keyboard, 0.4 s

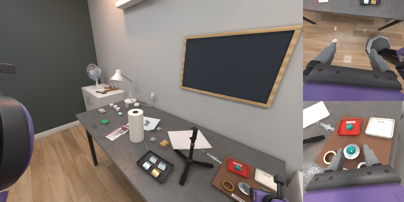R 458 567 351, 24 58 78, 95 0 -30, 55. L -393 193 298, 28 92 27, 64 3 -77, 94. Base. Camera 628, 0 38 93, 100 0 0

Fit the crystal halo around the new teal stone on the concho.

R> d4 f3 s38 k1 e1
